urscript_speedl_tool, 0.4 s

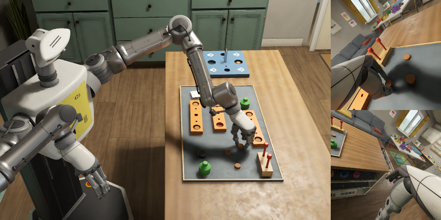R -249 857 702, 0 100 0, 78 0 -63, 104, tips 9 -10 133, 25 112 135, 7 113 135, -11 113 131. L 294 1024 1017, 2 100 -2, -75 3 66, 10, tips 15 -31 135, 17 -67 136, 6 -47 80, -11 -43 71. Base. Camera 1052, -1 63 77, 100 2 0

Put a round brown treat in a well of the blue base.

speedl(in_tool([-0.001, -0.001, 0.000, 0.00, 0.00, 0.00]), a=5) # right
rq_move(0) # right
set_thumb([0.000, 0.000, 0.000]) # right
set_index([0.000, 0.000, 0.000]) # right
set_middle([0.000, 0.000, 0.000]) # right
set_ring([0.000, 0.000, 0.000]) # right
speedl(in_tool([-0.091, 0.034, -0.126, 0.01, -0.01, -0.47]), a=5) # left
rq_move(255) # left
set_thumb([0.000, -0.019, -0.006]) # left
set_index([0.001, 0.016, -0.006]) # left
set_middle([0.000, 0.000, -0.012]) # left
set_ring([0.000, 0.000, -0.011]) # left
set_base([0.000, 0.000, 0.000])
